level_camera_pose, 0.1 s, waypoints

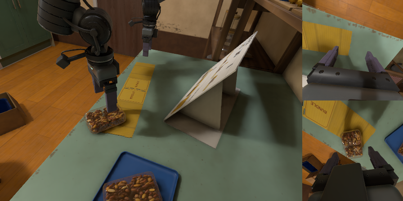R -115 329 405, 0 100 0, 55 0 -84, 94. L 9 360 869, 0 100 0, 16 0 99, 84. Base. Camera 432, 5 63 78, 100 -8 0
R471582351500600500555500416094 L502590467500600500516500599084 B500500500

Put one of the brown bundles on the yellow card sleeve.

R471584351499600500554500416094
